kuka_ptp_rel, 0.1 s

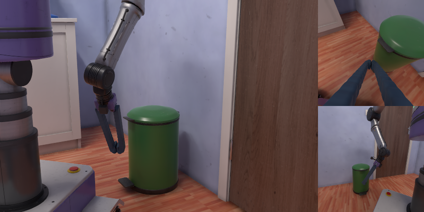R joints 30 109 105 160 60 -22, 510 -143 231, 49 5 -87, 9 -100 0, 0. Torso joints 182. Camera -805 -673 777, 94 24 -24, 25 -97 0

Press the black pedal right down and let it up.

PTP_REL {A1 -0.14, A2 0.10, A3 -0.06, A4 0.08, A5 0.08, A6 0.07}
SET_torso({t1 -9.0})
